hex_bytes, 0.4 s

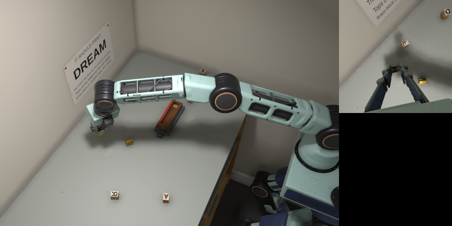R -250 1019 792, -23 93 27, 83 5 55, 25. Base. Camera 1916, 1 76 65, 100 -1 0

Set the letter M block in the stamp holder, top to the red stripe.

7BDAB45AA7C37B4B80FFF800800800
